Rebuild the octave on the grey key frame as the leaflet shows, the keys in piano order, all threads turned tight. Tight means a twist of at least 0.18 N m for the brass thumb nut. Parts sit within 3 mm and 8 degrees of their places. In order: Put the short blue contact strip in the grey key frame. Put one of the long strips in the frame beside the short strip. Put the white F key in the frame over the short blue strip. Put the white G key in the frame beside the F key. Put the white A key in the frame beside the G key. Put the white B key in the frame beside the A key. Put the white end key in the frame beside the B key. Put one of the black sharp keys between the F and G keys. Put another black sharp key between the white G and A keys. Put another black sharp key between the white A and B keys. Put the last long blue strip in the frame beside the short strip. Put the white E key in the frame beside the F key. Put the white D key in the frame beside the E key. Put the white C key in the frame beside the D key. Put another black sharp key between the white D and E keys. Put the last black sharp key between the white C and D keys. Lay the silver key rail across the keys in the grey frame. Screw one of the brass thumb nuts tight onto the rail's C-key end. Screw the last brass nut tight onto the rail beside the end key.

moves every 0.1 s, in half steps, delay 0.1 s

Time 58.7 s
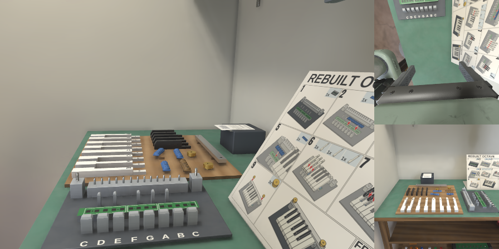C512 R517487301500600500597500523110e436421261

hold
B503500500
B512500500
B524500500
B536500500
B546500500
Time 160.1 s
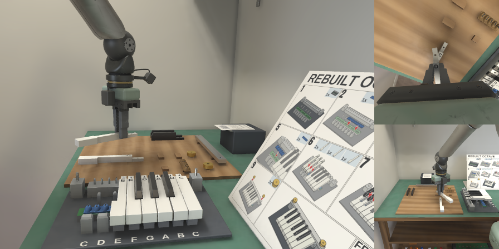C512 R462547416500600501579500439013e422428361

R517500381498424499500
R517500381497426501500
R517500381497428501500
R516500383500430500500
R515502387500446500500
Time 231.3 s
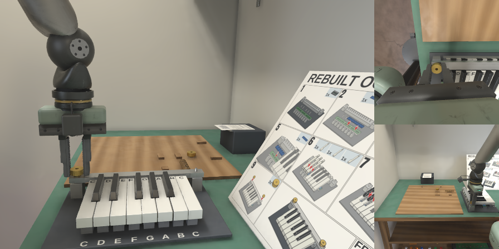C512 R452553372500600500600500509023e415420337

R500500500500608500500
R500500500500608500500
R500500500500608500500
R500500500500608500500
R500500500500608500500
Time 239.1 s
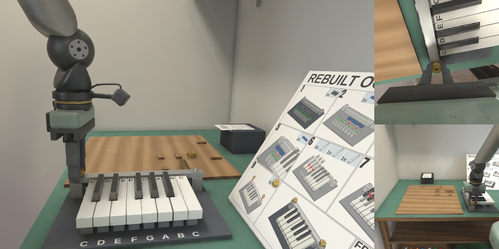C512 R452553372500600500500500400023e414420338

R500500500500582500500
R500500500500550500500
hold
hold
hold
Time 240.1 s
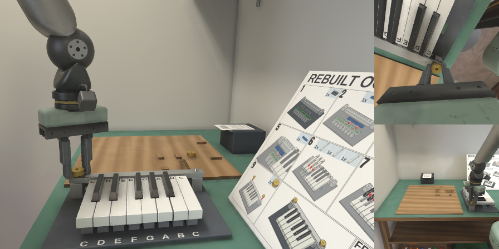C512 R452553372500600500424500435024e413420339

hold
R500500500500504500510
R500500500500504500508
hold
hold
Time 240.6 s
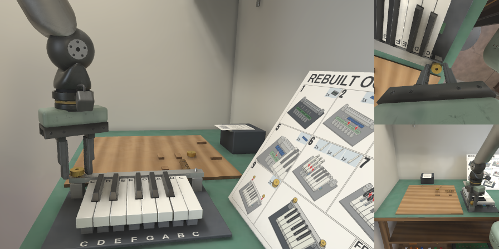C512 R452553372500600500422500437032e413420339

hold
hold
R500480500
R504460506500496500500
R527466533500484500500
R554484562498466499505e539510531
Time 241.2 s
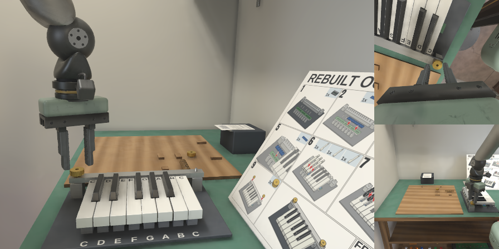C512 R455547375500600500426500433032e411419337

R563496572498442499500
R558498568500422500500
R556500564502414501500
R553502561502412501500
R551500560500412500500
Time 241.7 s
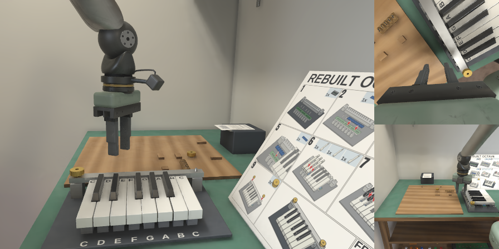C512 R471547394500600500488500401037e426425348

R551500560500412500500
R551500560500412500500e554528520
R552500558500412500500e558532518
R552500558502412501500
R551502560503412499500
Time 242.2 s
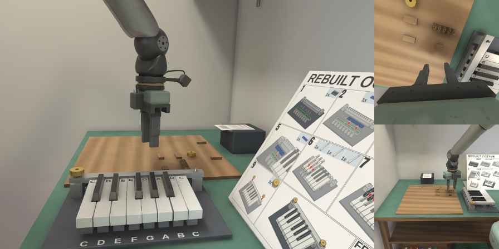C512 R485547410499600499567500426037e441433354

R551502560501412498500
R551500560500412500500
R554500562500412500500
R557502565501416498500
R559516572501434498500e560572534
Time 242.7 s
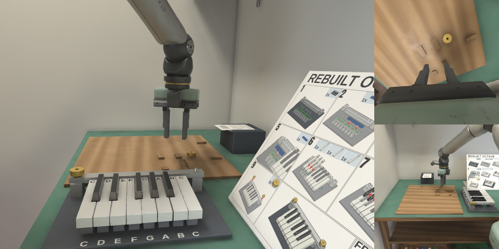C512 R500547428500600499600500500037e456446361

R560530570500454500500e554580542
R540544545502476501500
R512548518
R500530500501500498500
hold
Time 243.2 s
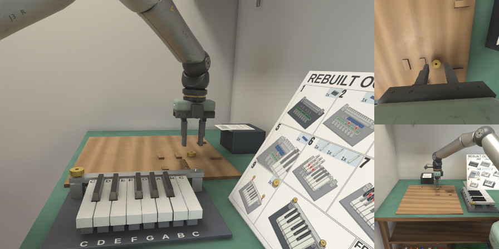C512 R509556438500600500598500522037e465460368

R500500500
hold
hold
hold
R498514499
R498528499
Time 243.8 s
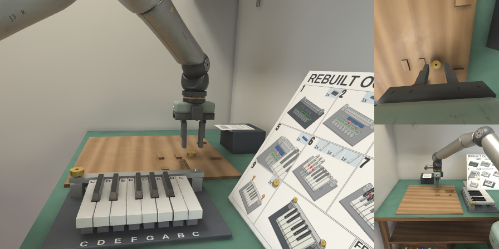C512 R509557438500600500598500522037e465460368

R498530499
R500524500
R500512500
hold
hold
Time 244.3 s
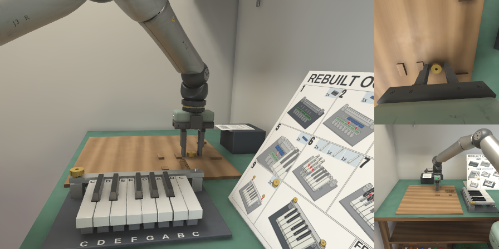C512 R508563438500600500598500522037e466463370

R500500500500500500463
hold
hold
hold
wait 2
R500468500
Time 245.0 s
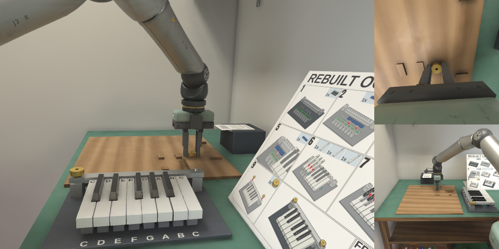C512 R508563438500600500598500522024e466463370

R500436496500498500500
R500418468500490500500
R504422439500476500500
R504448417502448501500e497452423
R502482408499422502500e507466416
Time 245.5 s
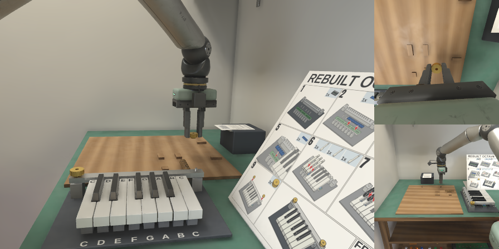C512 R509545426501600501590499543024e462450357

R503498404499412502500
R502498406500410500500
R503500404500410500500
R503502404500410500500
R504502402500420500500e497488419
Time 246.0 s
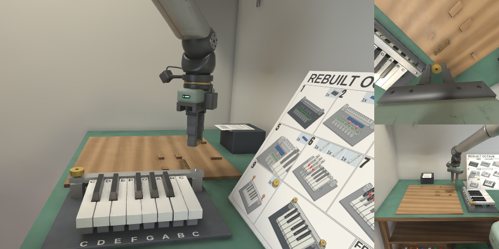C512 R510545402500600501535499594024e463444339

R502506406497434501500e497492425
R503520436497462501500
R501534472500488500500
R499526493
R501508498
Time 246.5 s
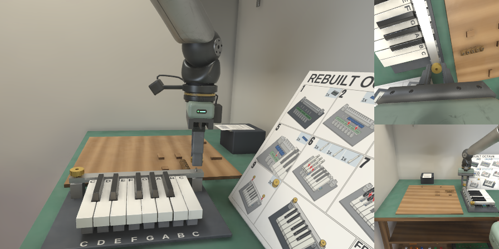C512 R510550384500600500495500600024e463443324

hold
hold
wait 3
R498502499
R498504499
R500506500
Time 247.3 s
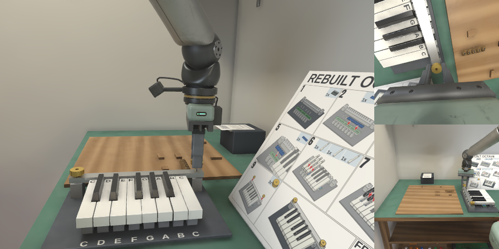C512 R510550385500600500495500600024e463443324

R500506500
R500506500
R500506500
R500506500
hold
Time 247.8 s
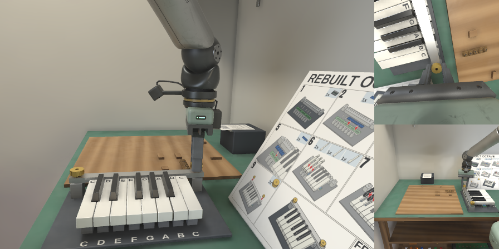C512 R510552384500600500495500600024e464444324

hold
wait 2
R499504502500546500500
R499504502500592500500
R499504502500608500500
R499502502500608500500
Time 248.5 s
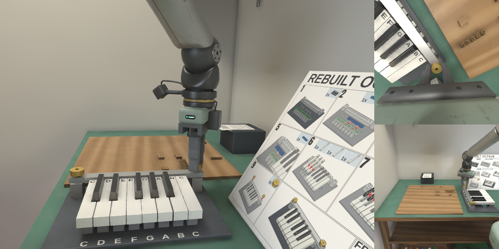C512 R510552384500600500539500592024e462442327

R499502502500608500500e486490529
R499502502500610500500
R500502500500610500500
R500502500500608500500
R500502500500608500500
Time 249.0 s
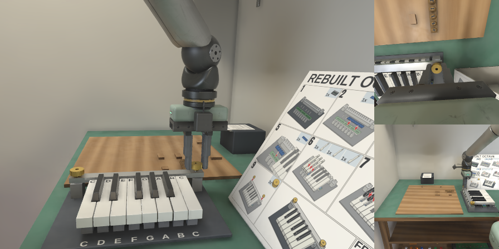C512 R510552385500600500600500503024e456438338

R500502500500608500500
R500502500500608500500
R500502500500608500500e490498524
R500502500500608500500
R500502500500608500500
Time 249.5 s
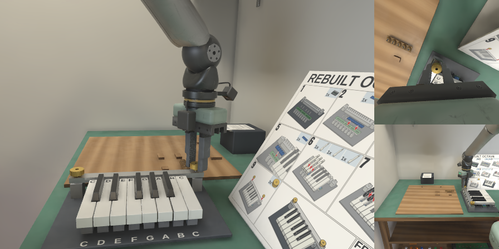C512 R510552384500600500553500415024e451437345

R500502500500608500500
R500502500500608500500
R500502500500606500500
R500502500500606500500e489502521
R500502500500608500500
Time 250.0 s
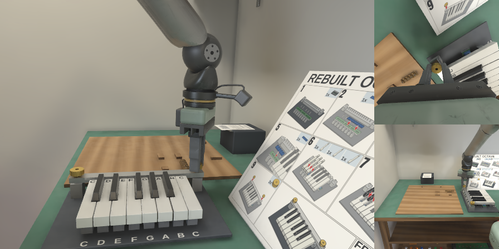C512 R510552384500600500454500411024e447436353

R500502500500608500500
R500502500500608500500
R500502500500608500500
R500502500500608500500
R500502500500602500500e488504523
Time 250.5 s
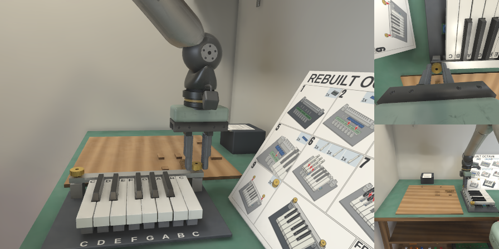C512 R510552384500600500401500485024e444437359

R500502500498568499500
R500502500498532499510
R500502500500512500507
hold
hold
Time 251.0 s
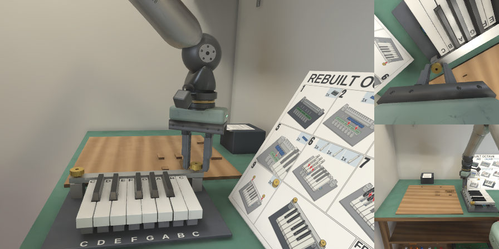C512 R510552384500600500404500529031e442438363

R500498500500492500500
R500500500500454500500
R500500500500412500500
R500500500500394500500
R500500500500392500500
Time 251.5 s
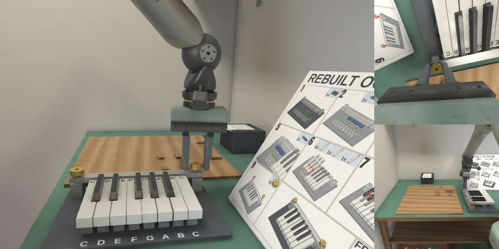C512 R510552384500600500404500473031e444437359

R500500500500392500500e518496466
R500500500500394500500
R501500498500394500500
R500500500499392502500
R500500500499392502500
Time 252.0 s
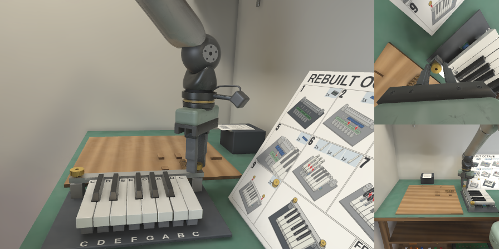C512 R510552384500600500464500407031e447436353

R500500500502392501500
R500500500502392501500e516502468
R500500500500394500500
R500500500500394500500
R500500500500392500500
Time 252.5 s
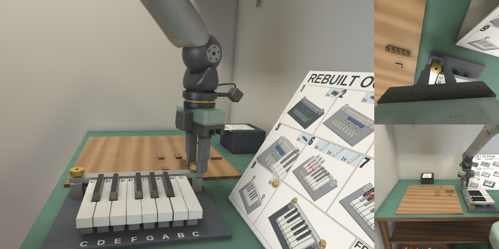C512 R510552384500600500562500422031e451437345

R500500500500392500500e519506469
R499500502500394500500
R500500500500394500500
R500500500500392500500
R500502500500392500500
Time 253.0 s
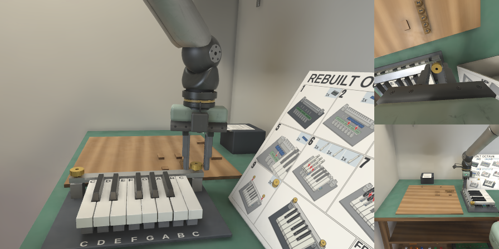C512 R510552384500600500597500524031e457439336

R500502500500394500500e521512465
R500500500500394500500
R501500498502392501500
R500500500502392501500
R500500500500394500500
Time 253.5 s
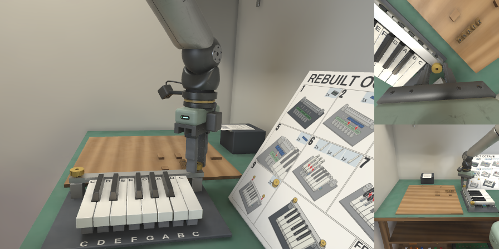C512 R510552384500600500539500592031e461441329

R500500500500392500500
R500500500500398500500e523522466
R500500500500428500500
R500502500500460500500
R500500500500484500500
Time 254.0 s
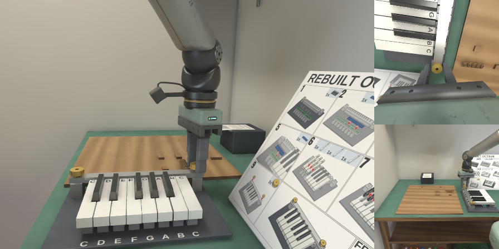C512 R510552384500600500456500590031e466446321

R500500500500496500500
hold
R499500502500500500469
hold
hold
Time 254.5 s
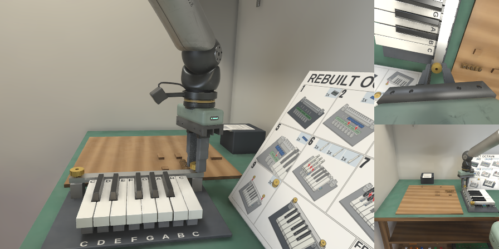C512 R510552384500600500452500588024e467447320

hold
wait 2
R500500500500546500500
R500500500500592500500
R498500499500608500500
R500500500500608500500
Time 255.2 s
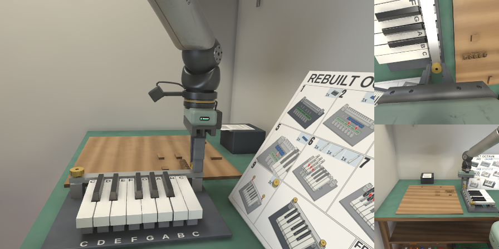C512 R510552384500600500495500600023e465445323

R500500500500606500500e482486527
R500500500500608500500
R498500499500608500500
R498500499500608500500
R498500499499608502500
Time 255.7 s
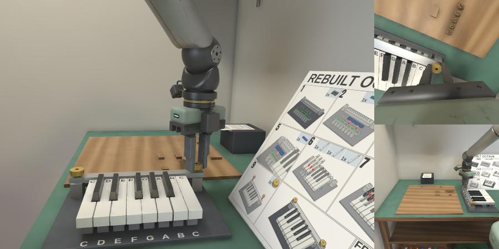C512 R510552384500600500589500546023e458439334

R498500499499606502500
R499502497500606500500e487494525
R499502497499608502500
R499502497499608502500
R498502499497608501500
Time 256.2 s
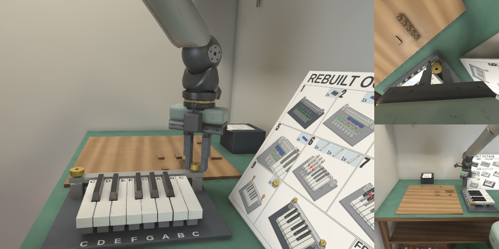C512 R510552384500600501590500456023e454437340

R498502499499608502500
R498502499500608500500e488498523
R499502497499606502500
R499502497499606502500
R498502499500608500500
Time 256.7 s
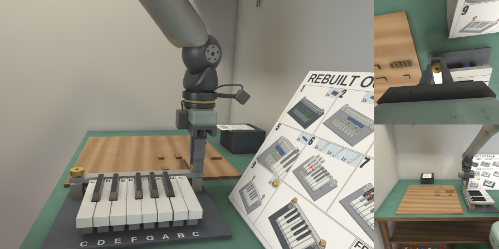C512 R510552384500600500508500400023e450436348

R498502499500608500500
R498502499499606502500
R498502499499608502500e490502524
R498502499500608500500
R498502499500608500500
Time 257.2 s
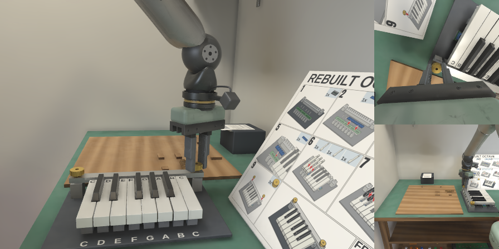C512 R510552384500600500412500452023e445436357

R498502499499606502500
R500502500499600502500
R500502500500574500500
R500502500500540500510
R500500500499516502508
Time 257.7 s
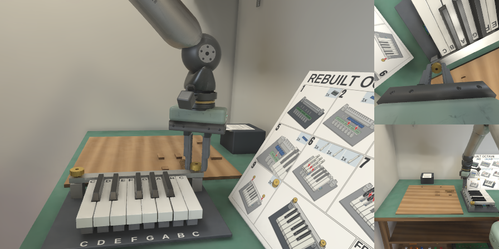C512 R510553384500600500403500524024e442438363

R500500500
R500500500500500500500
R500500500500492500500
R500500500500454500500e508496480
R500500500500414500500
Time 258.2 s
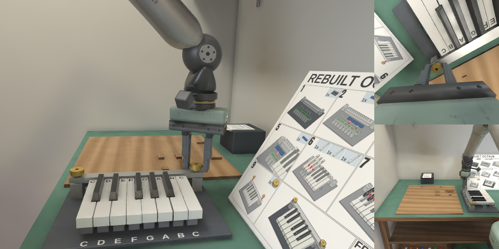C512 R510553384499600500401500513031e443438362

R501500498500396500500
R500500500500392500500
R500500500500392500500
R500500500502392501500
R500500500502392501500e518498466
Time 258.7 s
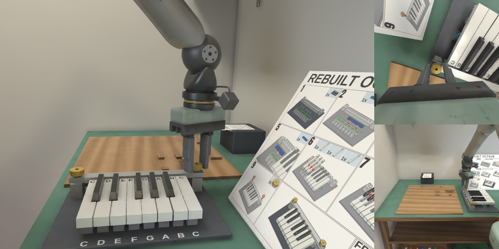C512 R510553384500600500437500422031e446437355

R500500500500394500500
R500500500500394500500
R499500502500392500500
R500500500500392500500
R500500500500392500500e518504468
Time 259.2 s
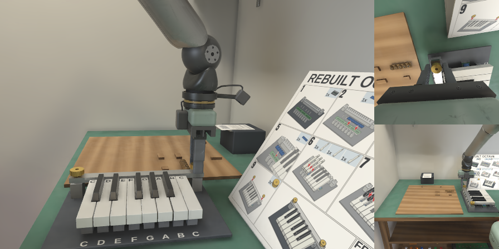C512 R510553384500600500535500406031e450437347

R500500500500394500500
R501500498500394500500
R498500499499392502500
R500502500499392502500
R500500500500394500500e520508467
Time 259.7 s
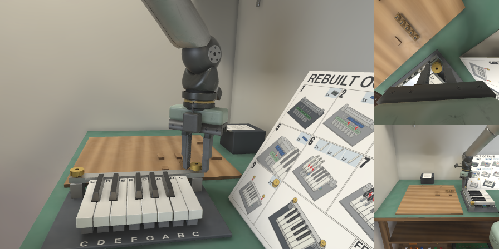C512 R510553384500600500599500483031e455438340

R500500500502394501500
R500500500502392501500
R500500500500392500500
R500500500500394500500
R500502500500394500500
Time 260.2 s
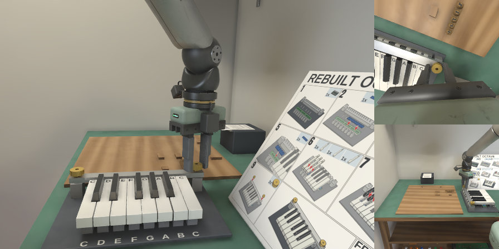C512 R510552384500600500572501569031e459440332

R500500500502392501500e522518464
R500500500502392501500
R501500498500394500500
R499500502500398500500
R500500500500428500500
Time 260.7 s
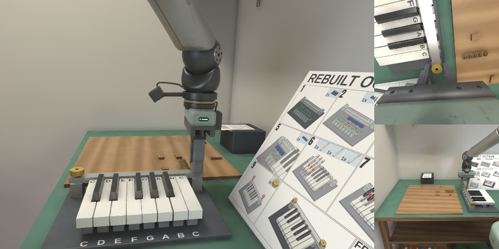C512 R510552384500600499478500598031e465445324

R501502498500460500500e510512482
R499500502502482501500
R500500500
hold
R500500500500502500469
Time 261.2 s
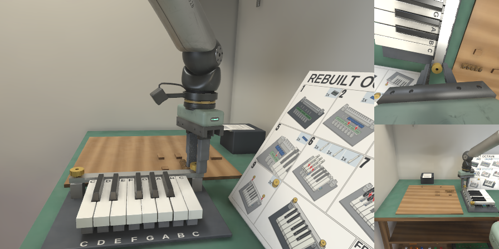C512 R510553384499600500452500588031e467447320

R500500500
hold
hold
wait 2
R500500500498546499500
R500500500498592499500
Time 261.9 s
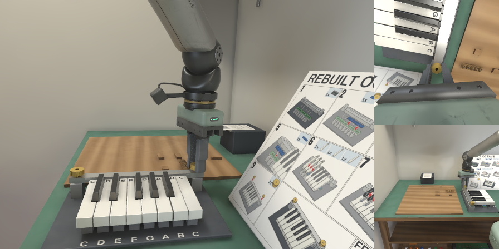C512 R510553384499600500457500590023e467447320

R500500500500606500500
R500500500500606500500
R501500498498608499500e482484532
R501500498498608499500
R501500498500608500500
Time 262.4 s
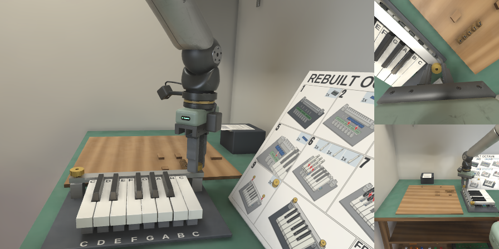C512 R510553384500600500563500578023e460441330

R501500498499608502500
R501500498497608501500
R499500497497606501500
R499500497497606501500e485494526
R499500497499608502500
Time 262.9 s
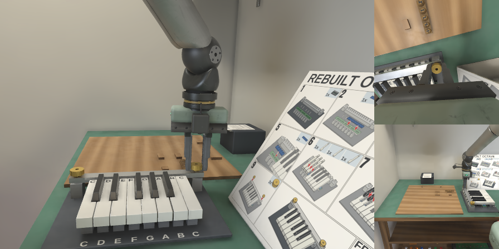C512 R510553384500600500599500486023e455438339

R499500497500608500500
R499502497497606501500
R499502497499608502500
R498502499499608502500
R498502499499608502500e488498523
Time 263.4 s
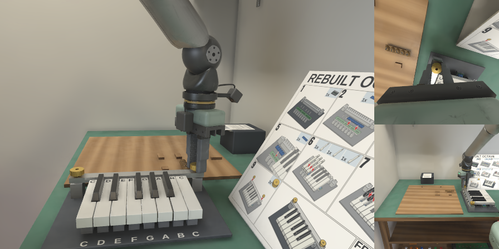C512 R510553384500600500547500412023e451437346

R498502499500606500500
R498502499500606500500
R498502499499608502500
R498502499499608502500
R498502499499608502500e488502523
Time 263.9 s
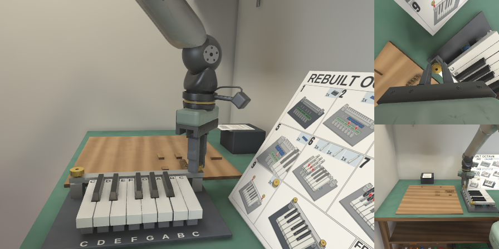C512 R510553384500600500448500415023e447437353

R498502499499608502500
R498502499499606502500
R498502499497606501500
R500502500497602501500
R500502500500574500500
